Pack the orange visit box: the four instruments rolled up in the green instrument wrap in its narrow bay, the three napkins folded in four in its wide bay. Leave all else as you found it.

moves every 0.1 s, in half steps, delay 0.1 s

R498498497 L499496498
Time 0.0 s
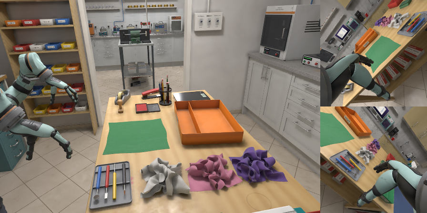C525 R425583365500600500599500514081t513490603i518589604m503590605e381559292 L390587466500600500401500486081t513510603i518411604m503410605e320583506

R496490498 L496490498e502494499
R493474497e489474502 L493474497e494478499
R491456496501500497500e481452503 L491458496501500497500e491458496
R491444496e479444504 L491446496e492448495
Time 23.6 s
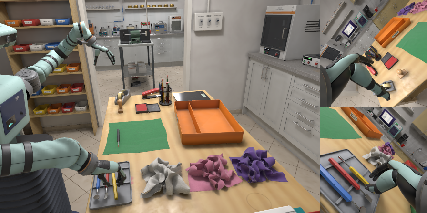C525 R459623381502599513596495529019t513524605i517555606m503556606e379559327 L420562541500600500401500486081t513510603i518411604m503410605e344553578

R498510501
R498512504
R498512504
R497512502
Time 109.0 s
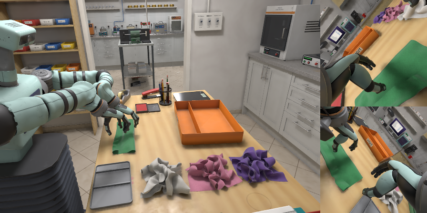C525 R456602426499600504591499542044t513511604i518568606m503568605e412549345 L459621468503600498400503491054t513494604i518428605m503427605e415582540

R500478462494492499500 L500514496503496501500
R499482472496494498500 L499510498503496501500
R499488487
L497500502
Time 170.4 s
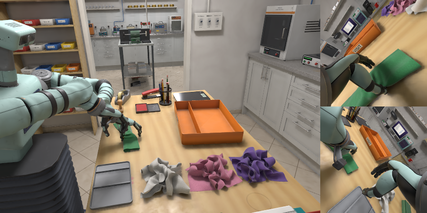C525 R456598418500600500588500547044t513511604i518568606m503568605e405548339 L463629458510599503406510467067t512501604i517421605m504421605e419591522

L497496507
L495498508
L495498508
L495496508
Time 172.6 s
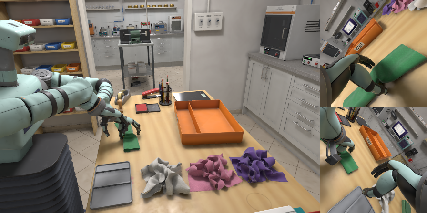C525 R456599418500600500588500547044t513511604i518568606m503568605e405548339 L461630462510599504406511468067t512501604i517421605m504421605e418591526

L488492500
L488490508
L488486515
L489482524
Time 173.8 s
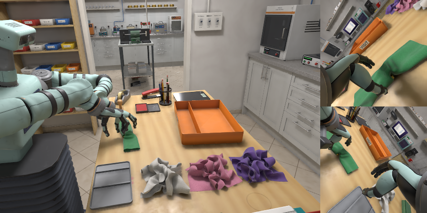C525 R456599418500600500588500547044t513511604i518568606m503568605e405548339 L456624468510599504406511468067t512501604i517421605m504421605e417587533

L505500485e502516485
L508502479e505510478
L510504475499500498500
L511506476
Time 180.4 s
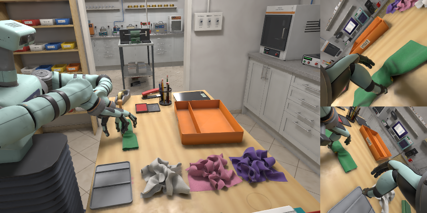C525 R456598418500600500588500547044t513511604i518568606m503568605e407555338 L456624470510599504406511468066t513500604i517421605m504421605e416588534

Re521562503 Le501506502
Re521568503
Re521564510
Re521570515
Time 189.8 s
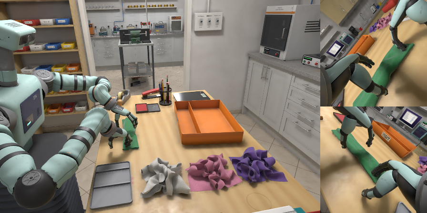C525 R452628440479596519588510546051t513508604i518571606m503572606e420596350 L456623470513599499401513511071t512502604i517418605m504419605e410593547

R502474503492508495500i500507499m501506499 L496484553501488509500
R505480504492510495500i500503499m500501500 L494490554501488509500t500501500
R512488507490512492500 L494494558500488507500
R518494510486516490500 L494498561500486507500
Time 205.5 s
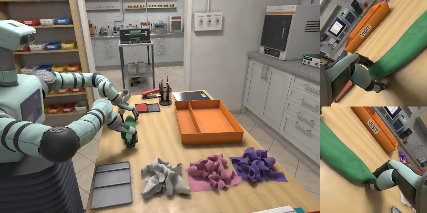C525 R463630444498600500599502514001t513530605i517544606m504543606e432576366 L455630499499600500401499487050t512492605i518429606m503429605e398592563

hold
hold
hold
hold
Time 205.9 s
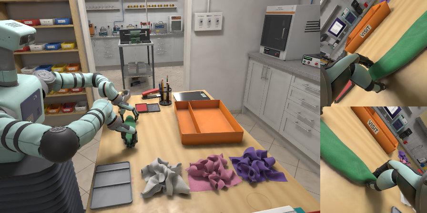C525 R463630444498600500599502514001t513530605i517544606m504543606e432576366 L455630499499600500401499487050t512492605i518429606m503429605e398592563

hold
hold
hold
hold
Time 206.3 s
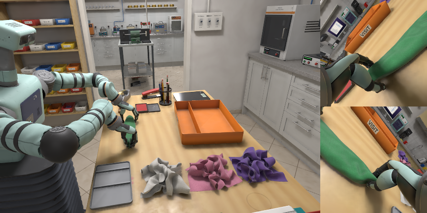C525 R463630444498600500599502514001t513530605i517544606m504543606e432576366 L455630499499600500401499487050t512492605i518429606m503429605e398592563

hold
hold
hold
hold
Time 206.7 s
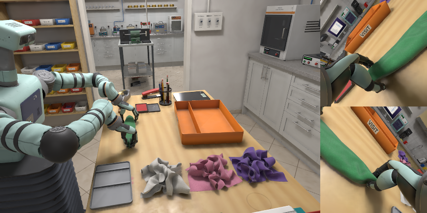C525 R463630444498600500599502514001t513530605i517544606m504543606e432576366 L455630499499600500401499487050t512492605i518429606m503429605e398592563

hold
hold
hold
hold
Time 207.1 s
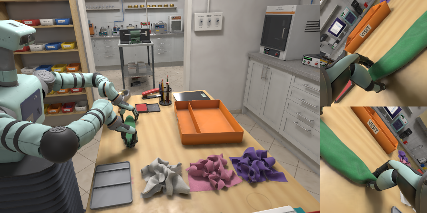C525 R463630444498600500599502514001t513530605i517544606m504543606e432576366 L455630499499600500401499487050t512492605i518429606m503429605e398592563

hold
hold
hold
hold
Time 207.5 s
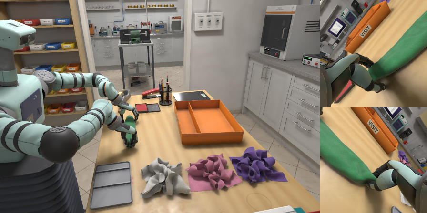C525 R463630444498600500599502514001t513530605i517544606m504543606e432576366 L455630499499600500401499487050t512492605i518429606m503429605e398592563

hold
hold
hold
hold
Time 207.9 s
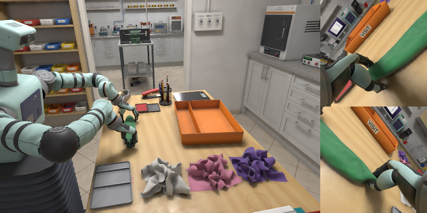C525 R463630444498600500599502514001t513530605i517544606m504543606e432576366 L455630499499600500401499487050t512492605i518429606m503429605e398592563

hold
hold
hold
hold
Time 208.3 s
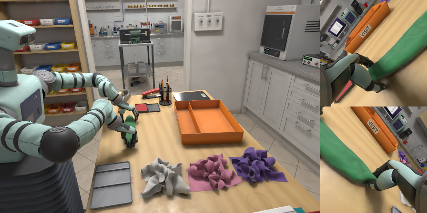C525 R463630444498600500599502514001t513530605i517544606m504543606e432576366 L455630499499600500401499487050t512492605i518429606m503429605e398592563

hold
hold
hold
hold
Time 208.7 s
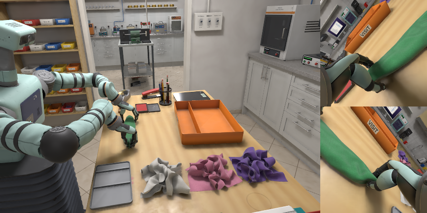C525 R463630444498600500599502514001t513530605i517544606m504543606e432576366 L455630499499600500401499487050t512492605i518429606m503429605e398592563

L502492499
L506486501
hold
hold
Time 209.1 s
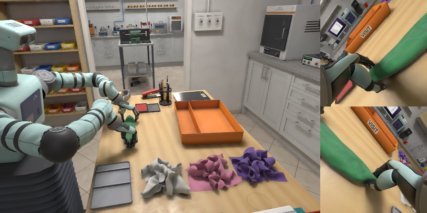C525 R463630444498600500599502514001t513530605i517544606m504543606e432576366 L456629499499600500401499487050t512492605i518429606m503429605e398591563

L499496498
hold
hold
Lt500499500i500501500m500502500
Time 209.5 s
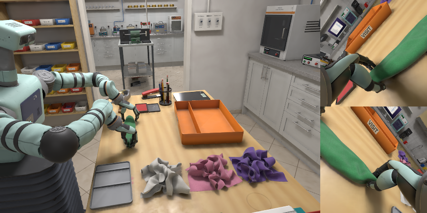C525 R463630444498600500599502514001t513530605i517544606m504543606e432576366 L456629499499600500401499487050t512492605i518429606m503429605e399591562

Lt500495500i500505500m500505500
hold
Lt500496500i500505500m500505500
Lt500496500i500505500m500505500
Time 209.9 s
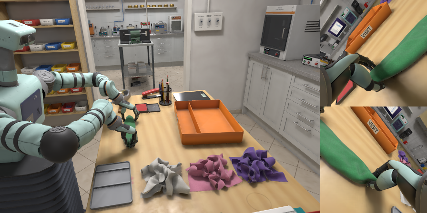C525 R463630444498600500599502514001t513530605i517544606m504543606e432576366 L456629499499600500401499487043t513489605i518433606m504433605e399591562

Lt500496500i500506500m500505500
Lt500496500i500506500m500505500
Lt500496500i500506500m500505500
Lt500496500i500506500m500505500
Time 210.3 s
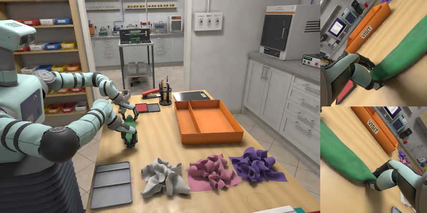C525 R463630444498600500599502514001t513530605i517544606m504543606e432576366 L456629499499600500401499487034t513485605i518439606m504438605e399591562

Lt500495500i500506500m500505500
Lt500495500i500506500m500505500
Lt500495500i500506500m500505500
Lt500495500i500506500m500505500
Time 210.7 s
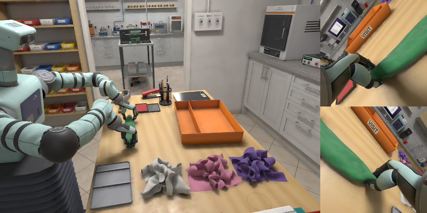C525 R463630444498600500599502514001t513530605i517544606m504543606e432576366 L456629499499600500401499487021t513480605i518447606m504445605e399591562

Lt500495500i500507500m500505500
Lt500494500i500507500m500505500
Lt500494500i500508499m500505500
Lt500493500i500509498m500505500
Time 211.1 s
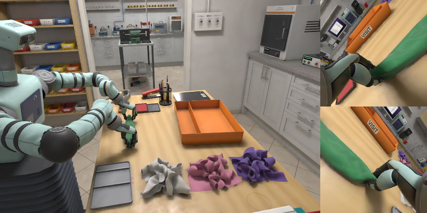C525 R463630444498600500599502514001t513530605i517544606m504543606e432576366 L456629499499600500401499487011t513475605i518452607m504451605e399591562

Lt500496499i500509497m500506499
Li499504499m500506500
Lm500507499
Lm500506499
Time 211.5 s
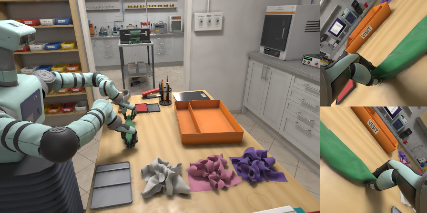C525 R463630444498600500599502514001t513530605i517544606m504543606e432576366 L456629499499600500401499487008t513476606i519457606m503456606e399591562

Lt500491498i499505498m500502498
Lt501486497i499507498m500503498
Lt501483496i499509497m501504497
hold
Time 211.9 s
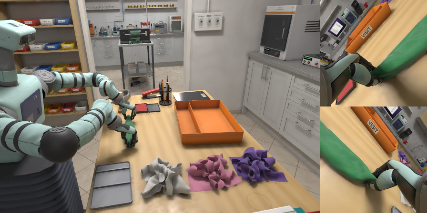C525 R463630444498600500599502514001t513530605i517544606m504543606e432576366 L456629499499600500401499487006t512476606i517457606m503457606e399591562

hold
hold
hold
hold
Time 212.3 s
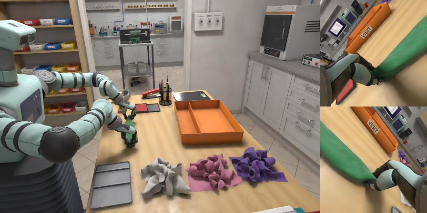C525 R463630444498600500599502514001t513530605i517544606m504543606e432576366 L456629499499600500401499487004t512475606i517458605m504457605e399591562

hold
hold
hold
hold
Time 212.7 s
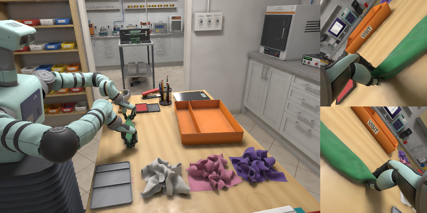C525 R463630444498600500599502514001t513530605i517544606m504543606e432576366 L456629499499600500401499487004t512475606i517458605m504457605e399591562

hold
hold
hold
hold
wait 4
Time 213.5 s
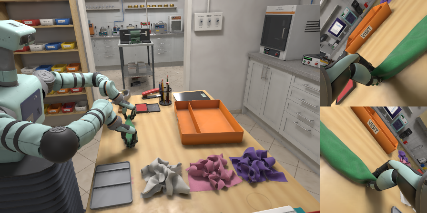C525 R463630444498600500599502514001t513530605i517544606m504543606e432576366 L456629499499600500401499487003t512474606i517459605m504458605e399591562

R497492499 L497494499
R497488499 L497490499
R497484499 L499484498
R498482501 L499480498
R498480501 L498480497
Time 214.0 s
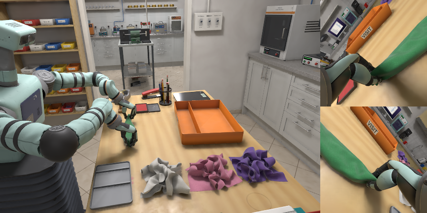C525 R463629444498600500599502514001t513530605i517544606m504543606e432575366 L456627499499600500401499487003t512474606i517459605m504458605e399590562

R497478502 L496480498t502485496
R497478502 L497480499
R498478501 L499480498
R498478501 L498480497
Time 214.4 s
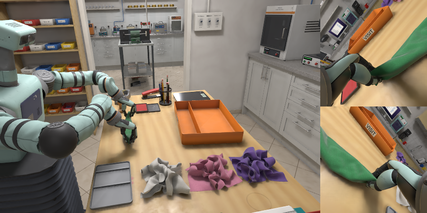C525 R463625444498600500599502514001t513530605i517544606m504543606e432572367 L456624498499600500401499487003t512474606i517459605m504458605e400588562

R498480501 L498480497
R498484501 L499482498
R497488499 L497488499m500504499
R497492499 L497492499
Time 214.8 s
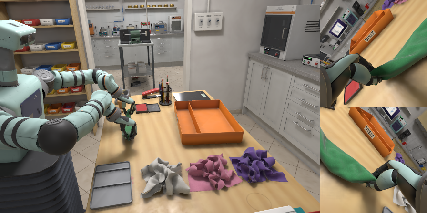C525 R463621444498600500599502514001t513530605i517544606m504543606e432570367 L456620498499600500401499487003t512474605i517459605m504458605e400586562

Li500508497
hold
hold
hold
